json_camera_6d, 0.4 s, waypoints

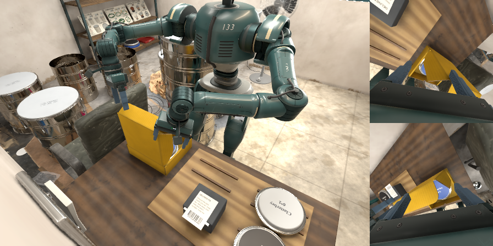R -255 -79 796, 11 91 41, -54 -29 79, 110. L -53 64 711, -23 61 76, -96 -29 -5, 95. Base. Camera 763, -3 -75 -66
{"right": {"position": [-0.255, -0.079, 0.796], "rotation": [-0.836, 0.306, -0.456, -0.538, -0.290, 0.791], "gripper": 0.110}, "left": {"position": [-0.053, 0.064, 0.711], "rotation": [-0.190, 0.740, -0.645, -0.956, -0.290, -0.052], "gripper": 0.095}, "base": [0.000, 0.000, 0.000]}

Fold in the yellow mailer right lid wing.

{"right": {"position": [-0.267, -0.037, 0.834], "rotation": [-0.865, 0.433, -0.253, -0.423, -0.357, 0.833], "gripper": 0.098}, "left": {"position": [-0.087, 0.049, 0.730], "rotation": [-0.191, 0.740, -0.645, -0.955, -0.291, -0.051], "gripper": 0.095}, "base": [0.000, 0.000, 0.000]}
